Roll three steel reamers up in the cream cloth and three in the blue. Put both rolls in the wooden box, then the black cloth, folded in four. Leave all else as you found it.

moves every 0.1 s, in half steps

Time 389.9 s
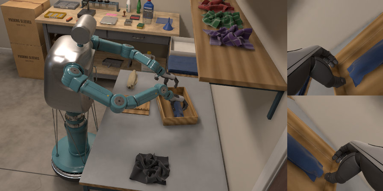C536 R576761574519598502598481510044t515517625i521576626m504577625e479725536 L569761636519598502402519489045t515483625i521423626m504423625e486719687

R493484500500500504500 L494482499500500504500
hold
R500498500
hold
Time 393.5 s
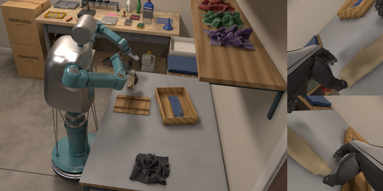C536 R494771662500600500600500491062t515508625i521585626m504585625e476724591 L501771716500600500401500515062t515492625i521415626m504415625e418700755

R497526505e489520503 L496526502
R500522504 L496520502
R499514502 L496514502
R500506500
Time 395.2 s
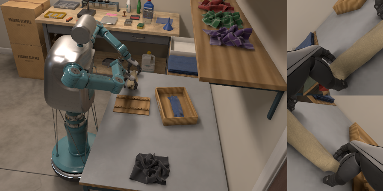C536 R494784662500600500600500491062t515508625i521585626m504585625e472732591 L501784716500600500401500515062t515492625i521415626m504415625e421703754

Re496510500
R500502500
hold
Lt500498500i500502500m500502500
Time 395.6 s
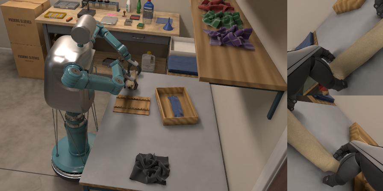C536 R494784662500600500600500491062t515508625i521585625m504585625e472733591 L501784716500600500401500515063t515492625i521415626m504415625e421703754

Rt500504500i500498500m500497500 Lt500492500i500506500m500504500
Rt500507500i500495500m500495500 Lt500500499i500501500m500502500
Rt500506500 Lt500498500i500505500m500505500
Rt500505500i500495500m500495500 Lt500497500i500505500m500505500
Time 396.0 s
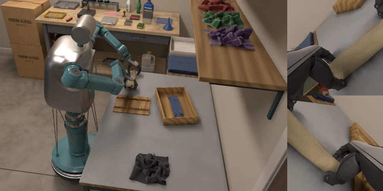C536 R494784662500600500600500491054t515512625i521581626m504581625e472733591 L501784716500600500401500515054t515489625i521419626m504419626e421703754

Rt500504500i500495500m500495500 Lt500496500m500505500
Rt500504500i500495500m500495500 Lt500496500i500505500m500505500
Rt500504500i500495500m500495500 Lt500496500i500506500m500505500
Rt500504500i500495500m500495500 Lt500496500i500506500m500505500
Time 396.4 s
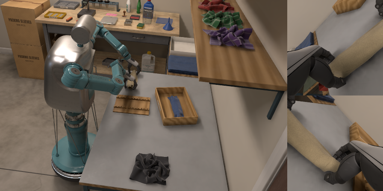C536 R494784662500600500600500491045t515515625i521576626m504574625e472733591 L501784716500600500401500515042t515483625i521426626m504426626e421703754

Rt500505500i500494500m500495500 Lt500495500i500506500m500505500
Rt500505500i500494500m500495500 Lt500495500i500506500m500505500
Rt500505500i500494500m500495500 Lt500495500i500506500m500506500
Rt500505500i500494500m500495500 Lt500494500i500507500m500506500
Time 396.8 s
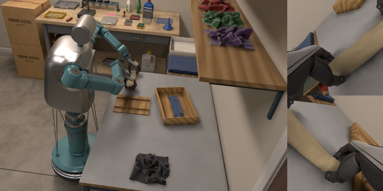C536 R494784662500600500600500491035t515519625i521570626m504568625e472733591 L501784716500600500401500515030t515478625i521433626m504433626e421703754

Rt500506500i500494500m500495500 Lt500494500i500507500m500506500
Rt500506499i500493499m500495500 Lt500494500i500507500m500506500
Rt500507499i500493499m500495500 Lt500494499i500508499m500506499
Rt500506500i500494500m500495500 Lt500493500i500509499m500506500
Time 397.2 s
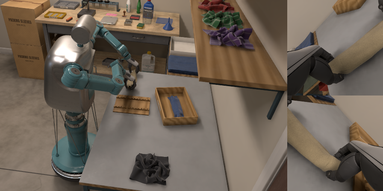C536 R494784662500600500600500491022t515525624i521562625m504562625e472733591 L501784716500600500401500515017t515472625i521440626m504440625e421703754

Rm500495500 Li500508499m500505500
Rt500505500i500495500m500495500 Lt500494500i500508499m500505500
Rt500506500i500494500m500495500 Lt500492499i500508499m500506500
Rt500507500i500494500m500495500 Lt500492499i500508499m500505500
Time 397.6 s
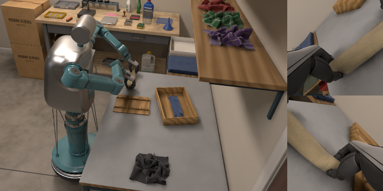C536 R494784662500600500600500491012t515529625i521557626m504555625e472733591 L501784716500600500401500515006t516467625i522446627m504446626e421703754

Rt500507500i500493500m500495500 Lt499492499i500504499m500506500
Rt500507500i500492499m500495500 Lt499497499m500507499
R500504500499500502500t500508499i500491498m500495500 Lt500486496i499511496m500505497
Rt500505499i500494498m500494499 Lt502473490i497519492m501508495
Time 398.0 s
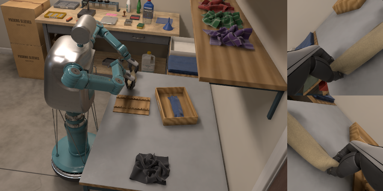C536 R494784662500600500600500491005t515532626i521553626m504551626e472733591 L501784716500600500401500515004t516468626i522449626m504450626e421703754

Rt501517495i499487495m500495497 Lt504461483i496525488m501511493
Rt503530489i497479491m501491495 Lt504460481i495525487
Rt505539482i496474487m501489493
Lt504461482
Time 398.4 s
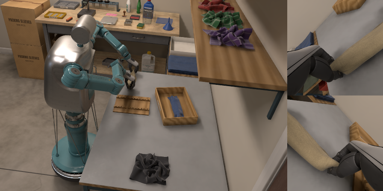C536 R494784662500600500600500491002t515533625i522550626m505551626e472733591 L500784716500600500401500515002t515466625i522449626m502450625e421703754

Rm500487493
hold
hold
Rt505538482i496475487
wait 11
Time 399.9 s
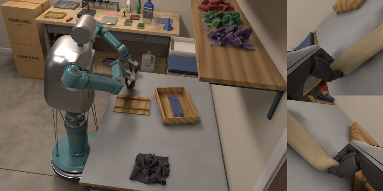C536 R494784662500600500600500491001t514534625i522550626m502550626e472733591 L500784716500600500401500515002t515466625i522449626m502450625e421703754

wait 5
R500502500 L502500501
R500498500 L502496501
R500494500 L502490501
R500488500 L500486500
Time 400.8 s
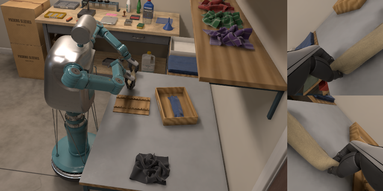C536 R494783662499600499600501491001t514534625i522550626m502550626e472733591 L501783716500600500401500515001t515466625i522449626m502450625e421703754

R500482500 L501482498
R500478500 L501480498
R501478498 L500478500
R501478498 L500476500
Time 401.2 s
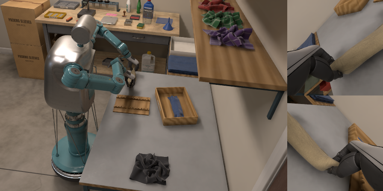C536 R494780662500600500600500491001t514534625i522550626m502550626e472732591 L501779716500600500401500515001t515466625i522448626m502450625e420702755

R501472498 L501472498
R504468498 L504470498
R507466497 L507466497
R509464494e516472493 L509464494
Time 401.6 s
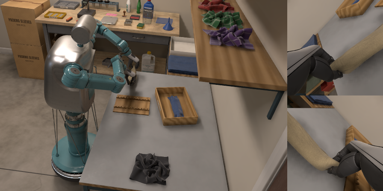C536 R495774662500600499600500491001t514534625i522550626m502550626e474729591 L502773716500600500401500515001t515466625i522448626m502450625e418700755

R509464494e520462494 L509464494
R509468494e516466493 L509468494
R506474494e510476495 L508474495
R505482496e508480495 L505482496
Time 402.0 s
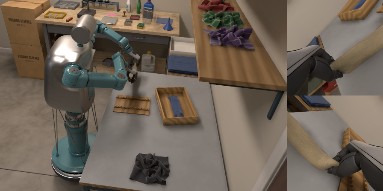C536 R497768661500600500600500491001t514534625i522550626m502550626e477723590 L503767715500600500401500515001t515466625i522448626m502450625e419700755

R502490497e507488497 L502492497
hold
R500498500 L500498500
hold
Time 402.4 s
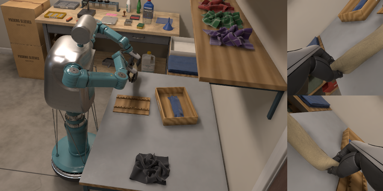C536 R497766660500600499600500491001t514534625i522550626m502550626e478721590 L504766714500600500401500515001t515466625i522448626m502450625e419700755

hold
R503498495 L503496495
R509494489 L506494490
R518490478500498500500e515484476 L514490481499498502500
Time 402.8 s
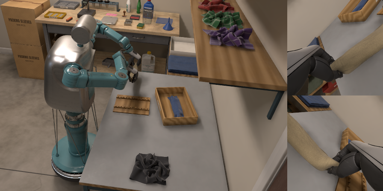C536 R498765659500600499600500491001t514534625i522550626m502550626e478721589 L505765713500600500401500515001t515466625i522448626m502450625e420700755

R523488470500496500500e521472466 L520488472499496502500
R530484462502496501500e523476455 L526484462500496500500
R536482457502496501500e522484450 L527482456502496501500
R541482450500496500500e520488444 L532482452502496501500
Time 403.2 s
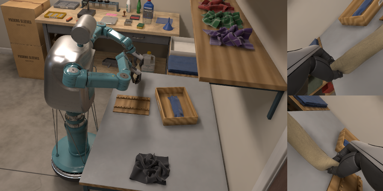C536 R505763651499600500600501494001t514534625i521550626m502550626e483717580 L510762704499600500401499511001t515466625i522448626m502450625e428705753

R545480446500494500500e518488441 L535482447500496500500
R547482442e516488437 L538482443500496500500e566518477
R549482441501496503500e511486436 L539480442500494500500e569514472
R549484441501494503500e508488437 L539484442500494500500
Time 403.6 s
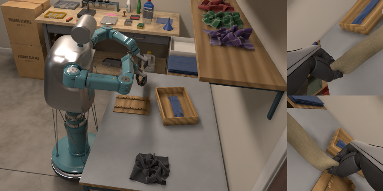C536 R516759638498600500600502497001t514534625i521550626m502550626e486714567 L518759692499600500400499507001t515466625i522448626m502450625e442709749

R549486441500494500500e505490439 L536486442500496500500
R545490443500494500500e504492444 L536490445500496500500
R543492446e501492449 L535492447500496500500
R542496448502496501500e499494452 L533496450499496502500
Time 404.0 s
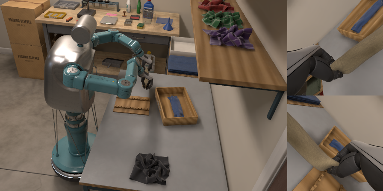C536 R525758627498600500600502501001t514534625i521550626m502550626e487712555 L526757681498600500400498504001t515466625i522448626m502450625e456713741

R542496448500496500500e495498455 L533496450500496500500
R541498445500496500500e493508458 L533498447500496500500
R542498444500496500500 L535498444500496500500
R546498441502494501500 L536498442500496500500
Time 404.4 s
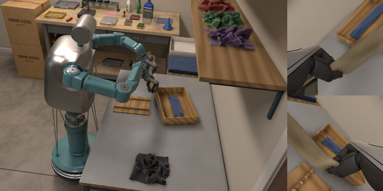C536 R533757616498600500600502504001t515534625i521550626m502550626e485713546 L533757671497600500400497501001t515466625i522448626m502450625e466715731

R546498441501494503500 L537498440500496500500
R547498440 L536498438500494500500
R545498439500496500500 L538498439500494500500
R545498439500494500500 L537498440500496500500
